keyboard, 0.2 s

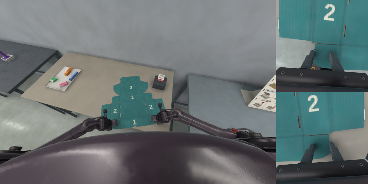R 146 773 210, -10 98 20, 99 8 11, 42. L -201 775 170, 6 97 22, 99 -9 12, 42. Base. Camera 789, 0 85 52, 100 0 0

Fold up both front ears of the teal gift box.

R> r3 s1 x2 L> d1 r4 x1
